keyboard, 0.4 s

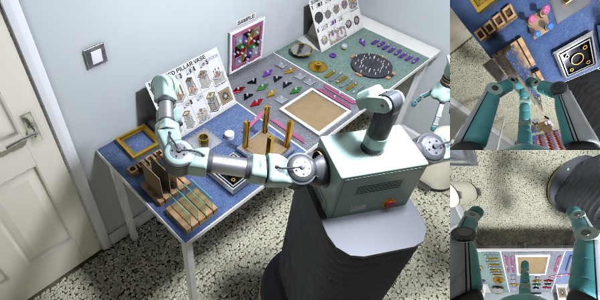R 828 1074 1206, 0 100 0, -98 0 -21, 142, tips 0 -82 147, 71 41 147, -71 41 147. L -196 1093 1094, 0 100 0, 74 0 68, 0, tips 0 11 146, 6 -4 145, -5 -4 145. Base. Camera 1329, 0 73 68, 100 -1 0

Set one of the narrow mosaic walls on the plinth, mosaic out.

L> d70 r28 w35 q1 z4
